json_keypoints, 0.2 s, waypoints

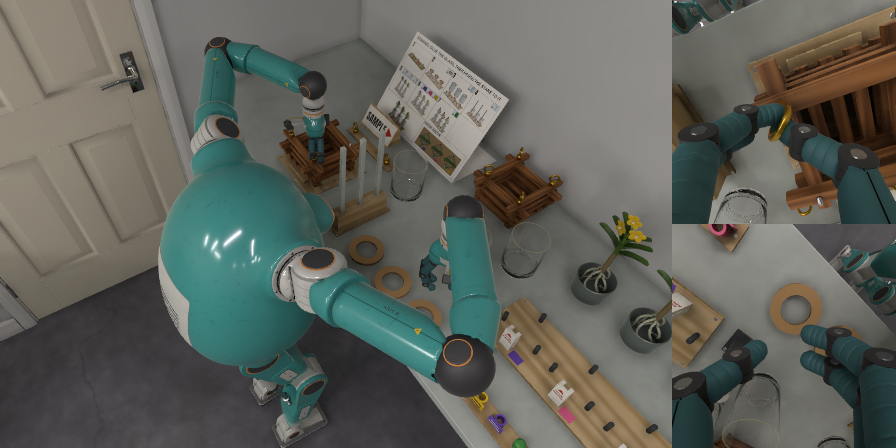R 305 -312 206, -1 -1 -100, -70 71 0, 25, tips 0 -22 146, 12 21 147, -12 20 146. L 316 262 137, 0 0 -100, 40 92 0, 2, tips 0 0 141, 12 -7 143, -12 -31 147. Base. Camera -232 -705 1178, 34 53 -78, 85 -53 1
{"right": {"points": [306.3, -310.9, 326.0, 321.4, -328.3, 206.0, 289.5, -295.9, 205.9], "thumb": [0.0, -21.9, 145.7], "index": [11.5, 21.0, 146.7], "middle": [-11.5, 20.4, 146.2]}, "left": {"points": [316.0, 261.7, 257.2, 320.2, 272.0, 137.2, 311.6, 252.1, 137.1], "thumb": [0.0, -0.3, 141.0], "index": [11.5, -6.9, 142.7], "middle": [-11.5, -31.2, 146.6]}, "base": [0.0, 0.0, 0.000]}

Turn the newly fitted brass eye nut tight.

{"right": {"points": [305.7, -311.5, 325.9, 320.8, -328.8, 206.0, 289.1, -296.6, 205.9], "thumb": [0.0, -21.3, 145.7], "index": [11.5, 20.5, 146.6], "middle": [-11.5, 20.5, 146.2]}, "left": {"points": [312.7, 257.8, 258.2, 320.2, 264.8, 138.2, 305.3, 251.5, 138.1], "thumb": [0.0, -14.7, 130.5], "index": [11.5, 2.1, 138.7], "middle": [-11.5, -31.5, 146.6]}}
